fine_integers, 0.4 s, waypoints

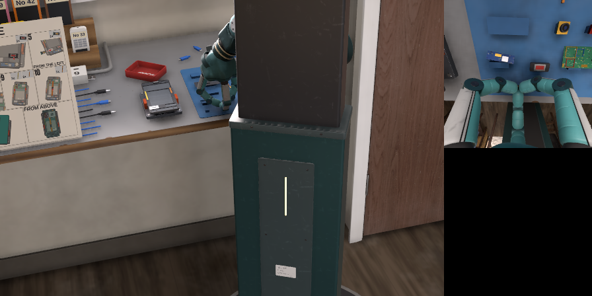R 198 242 8, 0 0 -100, 1 -100 0, 4, tips 0 -10 137, 10 6 137, -8 5 137. Base. Camera -1395 -237 979, 80 24 -55, 26 -96 -5
19825,24180,758,-31396,-116,-40,405,0,-994,13652,988,571,13677,-833,481,13703,0,0,0

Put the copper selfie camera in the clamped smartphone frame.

19820,24179,1282,-31398,-117,-37,0,0,-653,13381,490,272,13261,-346,188,13296,-12,0,1
